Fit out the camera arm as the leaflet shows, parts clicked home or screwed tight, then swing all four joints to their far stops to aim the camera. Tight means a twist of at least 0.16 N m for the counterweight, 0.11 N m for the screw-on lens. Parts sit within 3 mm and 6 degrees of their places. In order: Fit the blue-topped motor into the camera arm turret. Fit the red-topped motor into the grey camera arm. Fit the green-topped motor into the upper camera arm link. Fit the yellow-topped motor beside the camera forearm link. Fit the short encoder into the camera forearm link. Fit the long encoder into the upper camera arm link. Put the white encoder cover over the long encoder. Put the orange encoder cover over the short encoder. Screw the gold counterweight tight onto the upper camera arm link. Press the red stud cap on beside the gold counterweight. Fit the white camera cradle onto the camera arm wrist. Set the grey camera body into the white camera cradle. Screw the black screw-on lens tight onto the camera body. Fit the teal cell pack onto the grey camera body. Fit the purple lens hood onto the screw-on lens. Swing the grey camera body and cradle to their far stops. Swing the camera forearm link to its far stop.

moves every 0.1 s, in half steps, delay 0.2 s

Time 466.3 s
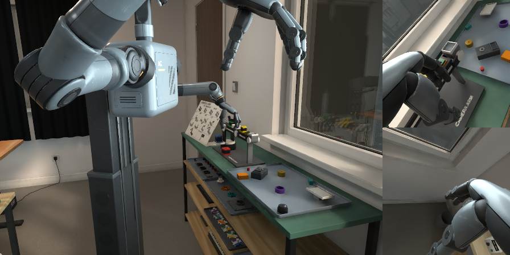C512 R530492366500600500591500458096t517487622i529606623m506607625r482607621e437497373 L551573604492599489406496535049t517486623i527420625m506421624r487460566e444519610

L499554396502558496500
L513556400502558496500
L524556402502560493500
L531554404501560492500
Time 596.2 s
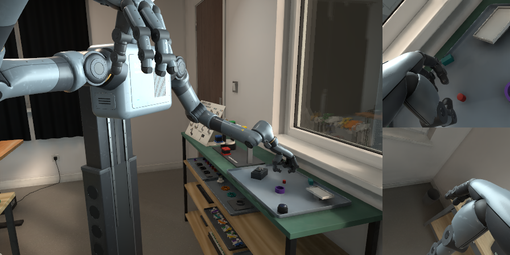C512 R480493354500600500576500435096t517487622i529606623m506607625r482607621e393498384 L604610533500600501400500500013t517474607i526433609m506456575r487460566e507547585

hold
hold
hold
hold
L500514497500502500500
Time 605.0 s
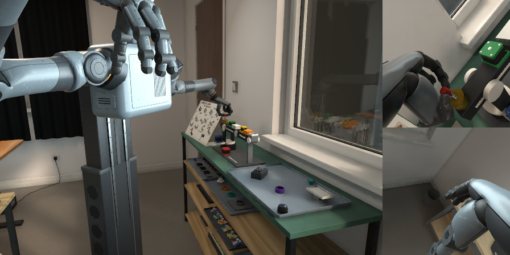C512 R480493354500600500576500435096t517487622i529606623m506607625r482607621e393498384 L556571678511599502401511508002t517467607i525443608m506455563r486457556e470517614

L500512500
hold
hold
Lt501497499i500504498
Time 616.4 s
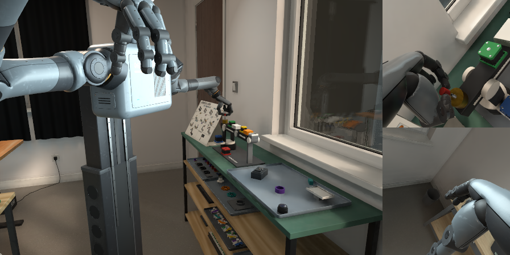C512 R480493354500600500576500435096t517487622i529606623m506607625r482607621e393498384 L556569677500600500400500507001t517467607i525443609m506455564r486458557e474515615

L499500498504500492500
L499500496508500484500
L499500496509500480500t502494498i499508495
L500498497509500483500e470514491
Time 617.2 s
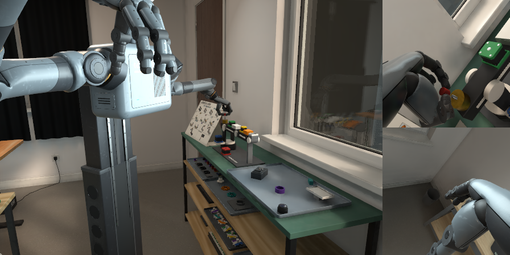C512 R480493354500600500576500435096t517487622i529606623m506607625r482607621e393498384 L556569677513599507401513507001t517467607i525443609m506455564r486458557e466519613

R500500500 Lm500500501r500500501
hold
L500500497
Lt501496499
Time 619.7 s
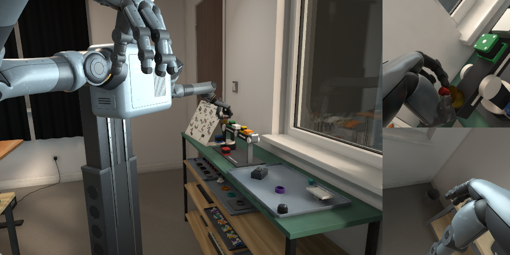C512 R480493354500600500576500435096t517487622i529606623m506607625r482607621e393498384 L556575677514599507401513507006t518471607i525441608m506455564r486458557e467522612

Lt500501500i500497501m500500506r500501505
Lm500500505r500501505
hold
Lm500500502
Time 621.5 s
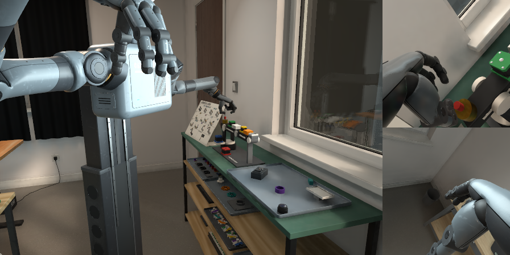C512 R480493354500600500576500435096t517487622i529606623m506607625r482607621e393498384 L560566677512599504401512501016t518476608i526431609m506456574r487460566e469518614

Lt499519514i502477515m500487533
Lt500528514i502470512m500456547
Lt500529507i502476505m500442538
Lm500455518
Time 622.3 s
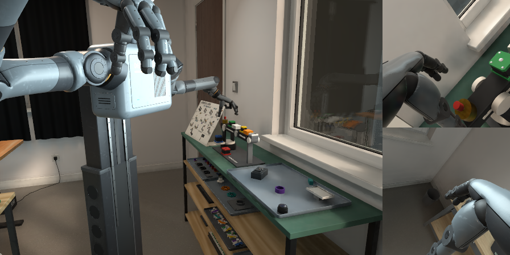C512 R480493354500600500576500435096t517487622i529606623m506607625r482607621e393498384 L560566677512599504401512501096t517511623i529397624m506400625r487460566e469518614

L503496500t500495502i499511502m500508500
L510490500498498501500t500489502i499512502m500512500
L516484500497496502500i499512501m500512500
L518484501496494501500t500489500i500503499m500505500
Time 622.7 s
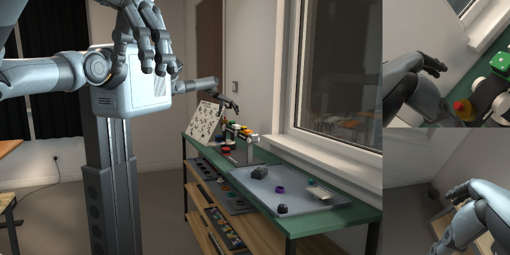C512 R480493354500600500576500435096t517487622i529606623m506607625r482607621e393498384 L560566677512599504401512501096t517512622i529396624m506395625r487460566e469518614

L518484501497494500500t500497500i500503500m500505500
L517486502498494501500t500498500i500503500m500504500
L513494500498496501500t500498500i500503500m500502500
L508506501t501486501i500507501m500505500r500500498
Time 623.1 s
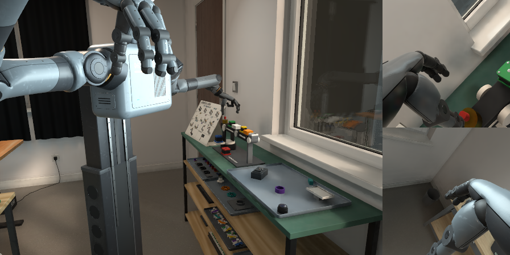C512 R480493354500600500576500435096t517487622i529606623m506607625r482607621e393498384 L564563677511599502401511497076t517499624i528407625m506406625r487460566e472516615

L503512500t500497500i500501500m500501500r500500501
Lt500491500i500505500m500506499r500500499
L500502500t500505499i500498499m500499500r500500501
Lt500504499
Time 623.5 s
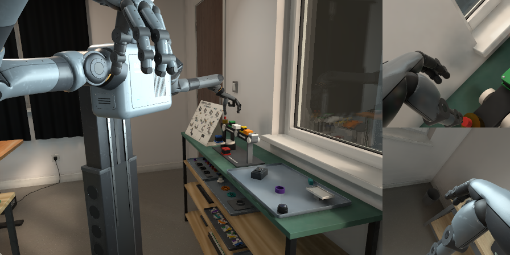C512 R480493354500600500576500435096t517487622i529606623m506607625r482607621e393498384 L566563677511599501401511495063t517492625i527412625m506411625r487460565e474516615

Lr500500501
hold
hold
L499504498
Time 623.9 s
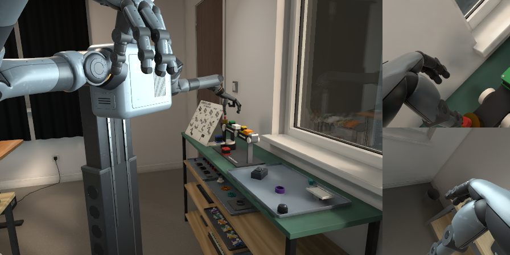C512 R480493354500600500576500435096t517487622i529606623m506607625r482607621e393498384 L566563677511599501401511495068t517496624i527411625m506411625r487460566e474516615

L496512495
L498518497
L499520498
L500520500
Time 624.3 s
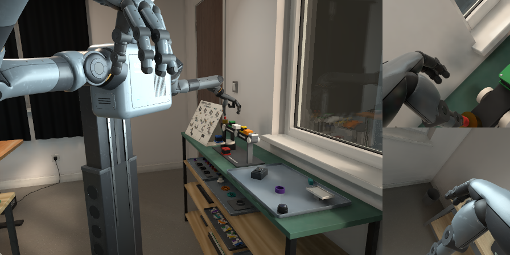C512 R480493354500600500576500435096t517487622i529606623m506607625r482607621e393498384 L565565677510599501401511495069t517496623i527410624m506410625r487460567e474517615

L498522501
L498524501
L498528504497498500500
Lt502499501
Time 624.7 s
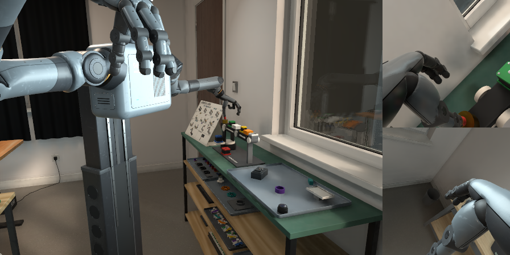C512 R480493353500600500576500435096t517487622i529606623m506607625r482607621e393498384 L565566676510599502401510495070t515497623i527410624m506410625r487460567e474518615

Lt503499501
Lt503498501
Lt504498501
L498524504499500496500
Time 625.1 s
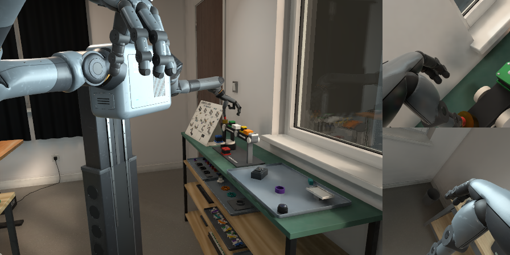C512 R480494353500600500576500435096t517487622i529606623m506607625r482607621e393498384 L566566676509600501401509495071t515498623i527410624m506410625r487460567e475517615

L498516504
L498506504t505498501
L498496504
L500486503t504498501
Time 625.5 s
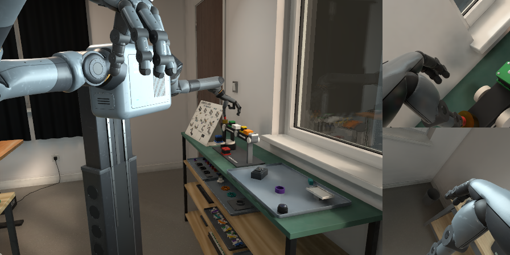C512 R480493354500600500576500435096t517487622i529606623m506607625r482607621e393498384 L565566676509600501401509495070t516497624i527410624m506410625r487460567e475517615

L501482502
L503484500t498500499
L503490500t497501499
hold
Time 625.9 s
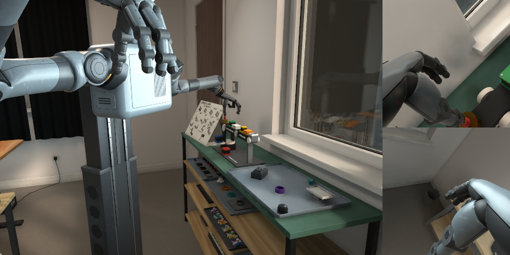C512 R480493354500600500576500435096t517487622i529606623m506607625r482607621e393498384 L566564677510599501401510495068t520495625i527410624m506410625r487460567e474517615

hold
Lt499501500
hold
hold
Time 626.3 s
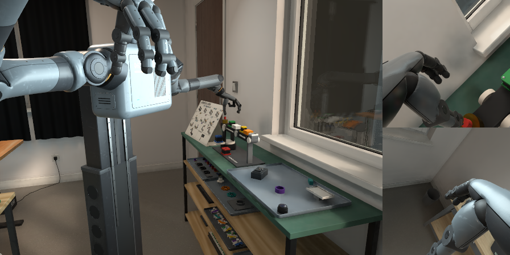C512 R480493354500600500576500435096t517487622i529606623m506607625r482607621e393498384 L566563677511599501401511495069t517496624i527410624m506410625r487460567e474516615

L489500499500500503500t500494500i499506500m500506500
L480500498499500506500t500488500i499512500m500511500
L475500497501500507500t500488500i499513500m500512500
L473502498501500507500t500489500i499512500m500512500e480488503
L472504500499500508500t500490500i499511500m500512500
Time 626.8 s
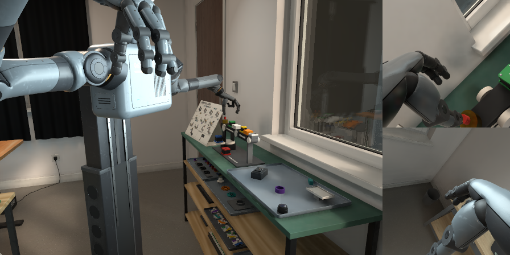C512 R480493354500600500576500435096t517487622i529606623m506607625r482607621e393498384 L564563677509600500401509495060t517492624i527416625m506415625r487460567e473516615

L472504497499500508500t500491500i500505500m500505500
L475504497498500507500t500492500i500505500m500505500
L478504497499500506500t500497500m500503500e489508496
L488502497t500501500i500501500m500501500
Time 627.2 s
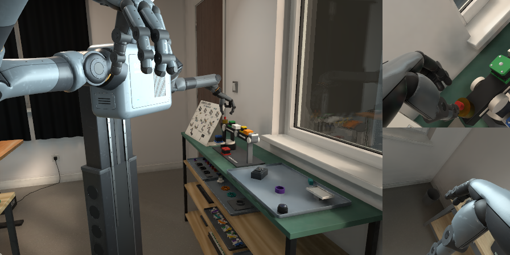C512 R480493354500600500576500435096t517487622i529606623m506607625r482607621e393498384 L558564676503600501400503495033t517479624i526429625m506429625r487460567e469514615

Lt500494499i500504500m500504499r500500499
Lt500499500i500501500m500501500r500501500
L501502502t500494499i500502500m500503499r500500499
L501512502t500501500i500499500m500499500r500500501e509514495
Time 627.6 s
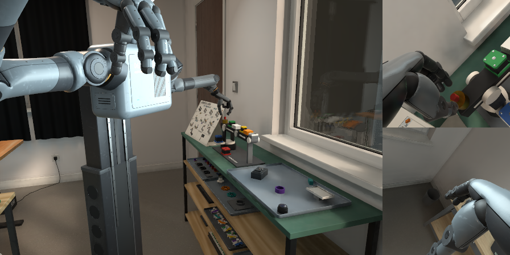C512 R480493354500600500576500435096t517487622i529606623m506607625r482607621e393498384 L555564676501600500400501495028t517476624i525431625m506431625r487460567e467515615

L500524500e508520494
L498528501e506516495
L500524500
L500514500
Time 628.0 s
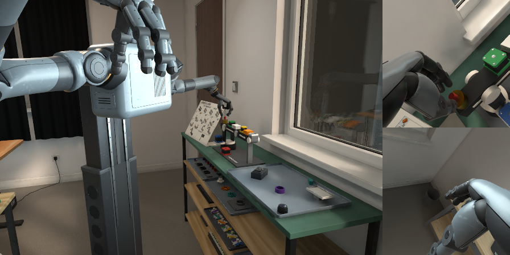C512 R480493354500600500576500435096t517487622i529606623m506607625r482607621e393498384 L555567676501600500400501495024t517473623i525433625m506433624r487460567e468518614

hold
hold
hold
Lt500496500i500505500m500504500
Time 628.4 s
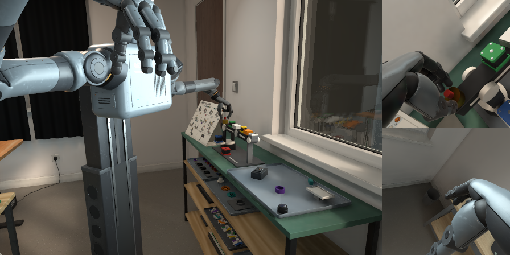C512 R480493354500600500576500435096t517487622i529606623m506607625r482607621e393498384 L555570676501600500400501495025t517474623i525432625m506432624r487460567e469519614

L499500498
Lt500496500m500504500
Lt500496500i500505500m500504500
Li500505500m500504500
Lt500497500i500505500m500504500
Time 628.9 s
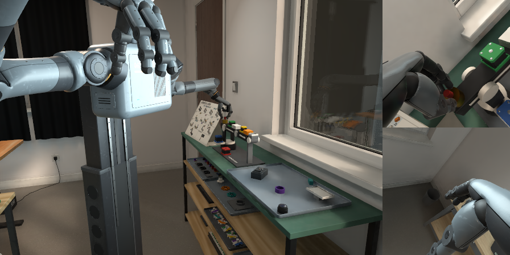C512 R480493354500600500576500435096t517487622i529606623m506607625r482607621e393498384 L555570676500600500400500495017t517470623i525437625m506436624r487460567e468519613

Lt500496500i499505500m500504500
Li500501500m500505500
Lt500496500m500499500
Lt500501500i500502499m500501500
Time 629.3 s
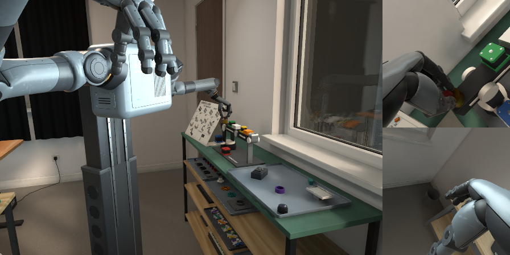C512 R480493354500600500576500435096t517487622i529606623m506607625r482607621e393498384 L555570676501600500400501495009t517466623i525442625m506440625r487460567e468519613

Lt500497499i500505499m500502499r500500499
Lt501494498i499507498m500505498r500500497
Lt500495499i500505499m500503499
Lm500503499r500500497
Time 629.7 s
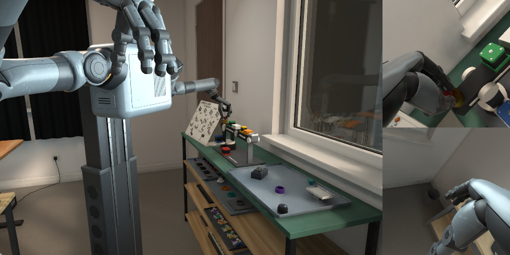C512 R480493354500600500576500435096t517487622i529606623m506607625r482607621e393498384 L555570676501600500400501495007t517465623i524442625m506441625r487460567e468519613

Lm500502499r500500497
Lt501496499r500500497
Lr500500497
Lm500503499r500500497
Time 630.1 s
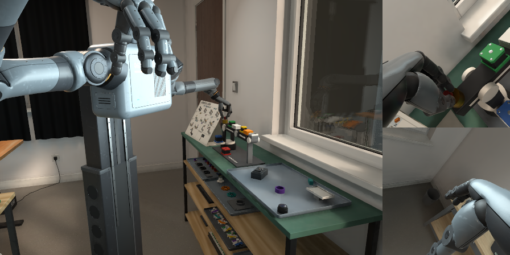C512 R480493354500600500576500435096t517487622i529606623m506607625r482607621e393498384 L555570676501600500400501495006t516465623i524443625m506441625r487460563e468519613

Lr500499498
hold
hold
Lr500499499
Lt501495498i500505498
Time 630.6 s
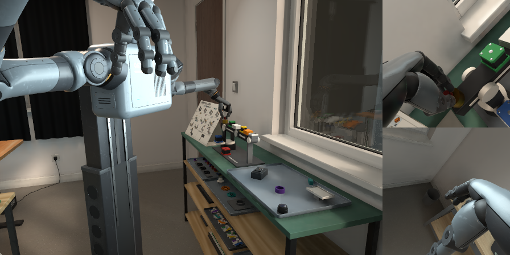C512 R480493354500600500576500435096t517487622i529606623m506607625r482607621e393498384 L555570676500600500400500495006t517465623i524443625m506441625r487459559e468519613

Lt501494498r500499498
hold
Lm500504498
Lt500496499i500504499m500503499
Lt500495499
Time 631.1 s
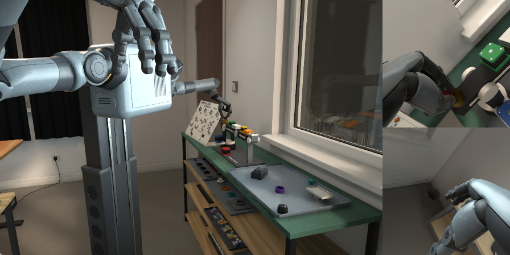C512 R480493354500600500576500435096t517487622i529606623m506607625r482607621e393498384 L555570676500600500400500495006t517464623i524443625m506441625r487458557e468519613

Li500505499
hold
L498498501t501496499i500504499
Lt501495498
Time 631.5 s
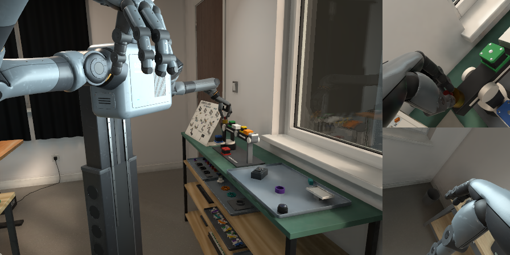C512 R480493354500600500576500435096t517487622i529606623m506607625r482607621e393498384 L555570676500600500400501495006t517464623i524443625m506441625r487458557e468519613

L498498501i500505498m500504498
Lt501494498
hold
Lm500503499r500499499
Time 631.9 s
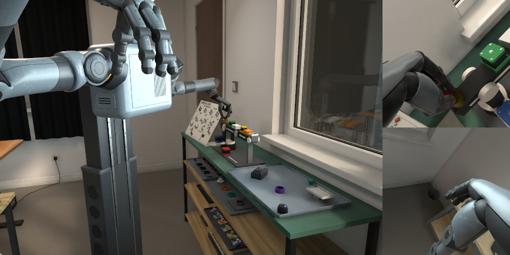C512 R480493354500600500576500435096t517487622i529606623m506607625r482607621e393498384 L555570676500600500400500495006t517464623i524443625m506441625r487458557e468519614

Lt501490497i499507498m500505498
L500502500t502485495i499510497m500508497
L500504500t502484494i499510496
L498504501i499510496m500509496
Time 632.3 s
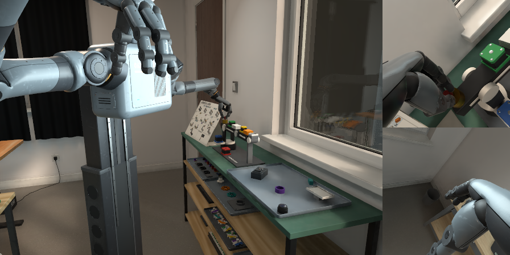C512 R480493354500600500576500435096t517487622i529606623m506607625r482607621e393498384 L555570676500600500400500495005t517464623i524443625m506441624r486457557e468519614

L498506501
L498508501
L498510501t501485495
L498512501
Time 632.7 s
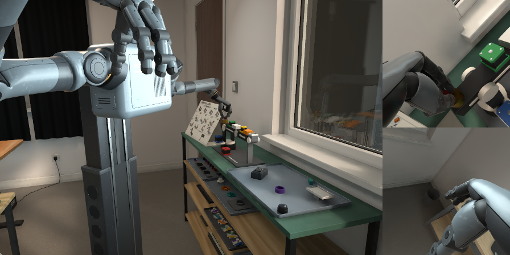C512 R480493354500600500576500435096t517487622i529606623m506607625r482607621e393498384 L555570676501600500400501495003t517463622i524445624m506442624r486457556e468519613

L498514501
hold
hold
L500510503
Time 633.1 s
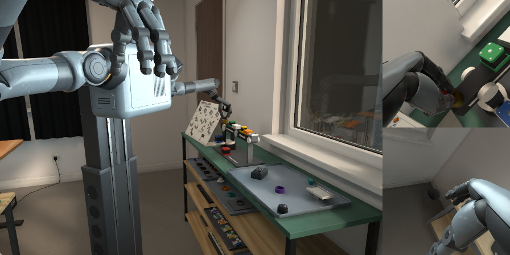C512 R480493354500600500576500435096t517487622i529606623m506607625r482607621e393498384 L555571676501600501400501495003t517463623i524445624m506442624r486457556e469519613

L498510504
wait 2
L497506502
L497502502
L498502504
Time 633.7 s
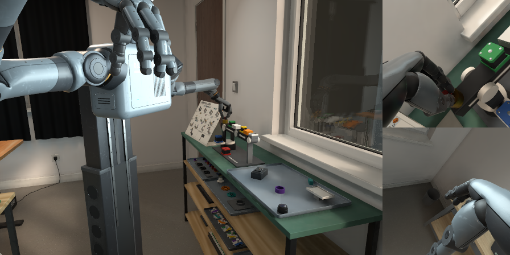C512 R480493354500600500576500435096t517487622i529606623m506607625r482607621e393498384 L555571676501600501400501495003t517463623i524446624m506442624r486457556e469520613

hold
hold
L498500501
hold
hold
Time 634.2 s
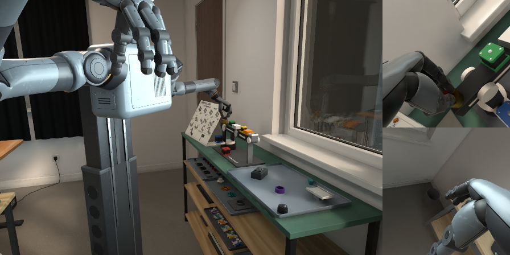C512 R480493354500600500576500435096t517487622i529606623m506607625r482607621e393498384 L555571676501600500400501495003t517463623i524445624m506442624r486457556e469519613

hold
L498498501
hold
hold
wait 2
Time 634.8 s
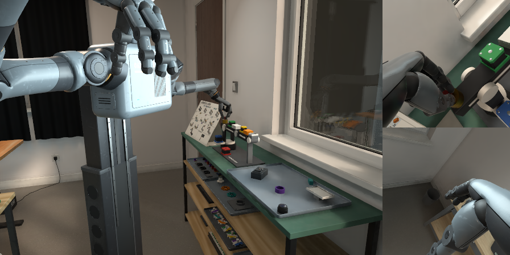C512 R480493354500600500576500435096t517487622i529606623m506607625r482607621e393498384 L555571676500600500400500495003t517463623i524445624m506442624r486457556e468519613

L500496503
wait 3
L500496500
hold
hold
Lt500487495i499508497m500508497
Lt501485495
Lm500509496
L501500502
R497500500 L503504500t500488495i499508497m500508496
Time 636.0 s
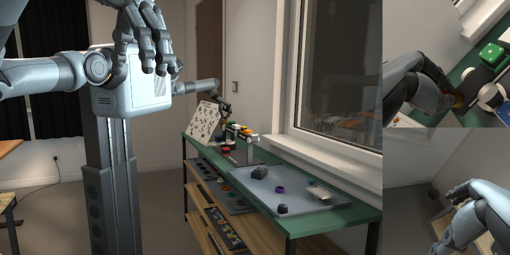C512 R481493354500600500576500435096t517487622i529606623m506607625r482607621e393498384 L555570676500600500400500495003t517463623i524445624m506441625r486457556e468519613

Lt500486495
Lt501484494m500508496
Lt500490497i500505498m500506498
Lt500489496
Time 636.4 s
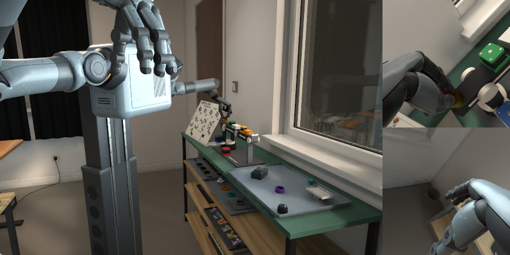C512 R480493354500600500576500435096t517487622i529606623m506607625r482607621e393498384 L555571676500600500400501495003t517463623i524446624m506442624r486457556e469519613

Lt500491497m500505498
L500504500t500496499i500502499m500502499
Lt501500500i500499500m500500499
Lt500501500m500499500
Lt500502500i500498500m500498500
Lt500502500i500498500m500497500
Lt500506500i501492500m500494500r500501502
R503500500 L498500501t500512500i501486500m500488500r500501505
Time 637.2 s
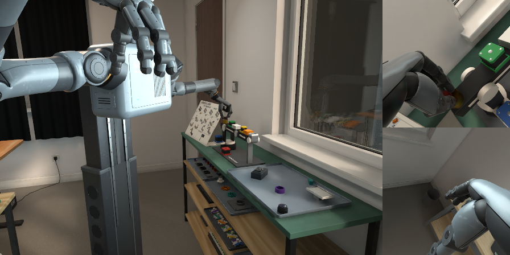C512 R480493354500600500576500435096t517487622i529606623m506607625r482607621e393498384 L555571676500600500400500495008t517466623i524444624m506440624r486457556e469519613

Lt500510500m500491500
R500500500 Lr500501505
Lr500501505
hold
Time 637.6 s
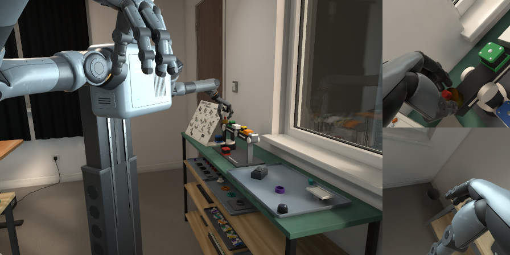C512 R480493354500600500576500435096t517487622i529606623m506607625r482607621e393498384 L555571676500600500400500495030t517476623i526431624m506430624r487458561e469520613

Lr500501503
Lr500501502
hold
hold
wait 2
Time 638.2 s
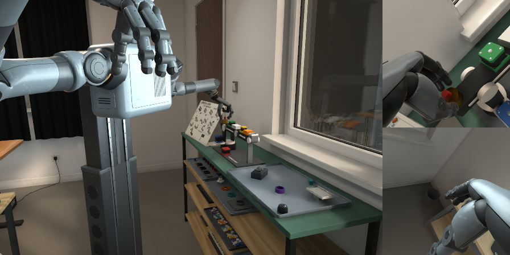C512 R480493354500600500576500435096t517487622i529606623m506607625r482607621e393498384 L555571676500600500400500495032t517478623i526429624m506429624r487460566e469520613

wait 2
L502476499t500506500i501493500m500493500
L502456493t500512500i501488500m500488500
L510456474500498500500t500517500i502483500m500483500
L518472449t500514500i501486500m500486500
L530486419500498500500e478526485
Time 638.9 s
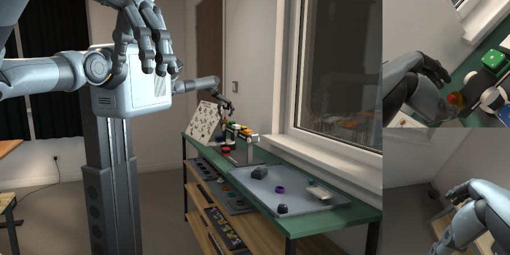C512 R480493354500600500576500435096t517487622i529606623m506607625r482607621e393498384 L555565675500600500400500494047t517485623i526421624m506421624r487460567e468518614

L540496399500496500500t500504500e480540478
R500500500 L547500386e484534480
L547500383497496500500
L546500381497496500500
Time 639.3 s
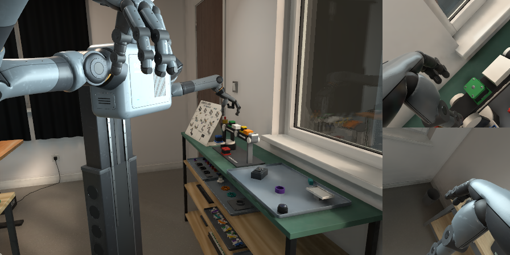C512 R480493354500600500576500435096t517487622i529606623m506607625r482607621e393498384 L562563657500600501400500492070t517496623i528410624m506410624r487460567e462522611

R500500500 L544502383500496500500
L544502383500496500500
L544502383499496498500
L547500383499496498500
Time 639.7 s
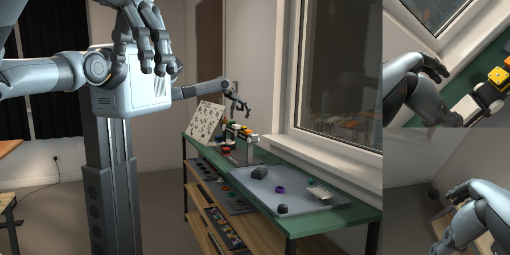C512 R480493354500600500576500435096t517487622i529606623m506607625r482607621e393498384 L572562631500600501401500489070t517497623i528410624m506410624r487460567e461527608

L546500384
L546500384498496501500
L544500383
L544500383500496500500
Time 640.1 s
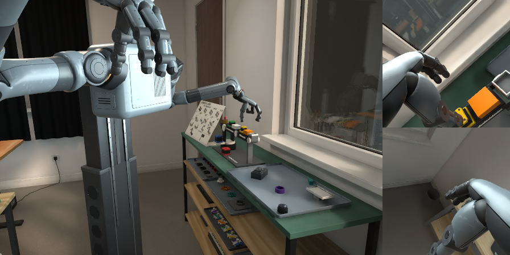C512 R480493354500600500576500435096t517487622i529606623m506607625r482607621e393498384 L582563606500600500401500486070t517497623i528410624m506410624r487460567e468532606

L546502384499496498500
L546502384499496498500
L544500383500496500500
L544500383500496500500e587510474
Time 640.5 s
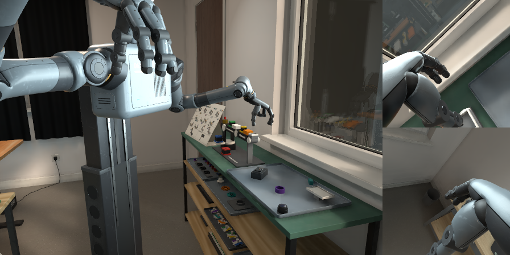C512 R480493354500600500576500435096t517487622i529606623m506607625r482607621e393498384 L592563581500600500402500482070t517497623i528410624m506410624r487460567e481537604

L546500384499496498500
L546500384499496498500
L546502384
L546502384500496500500
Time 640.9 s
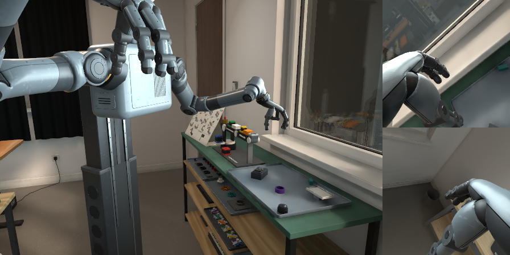C512 R480493354500600500576500435096t517487622i529606623m506607625r482607621e393498384 L601563556500600500402500479070t517497623i528410624m506410624r487460567e500540598

L543502384
L543508387497496500500
L542520392
L538534400499498498500
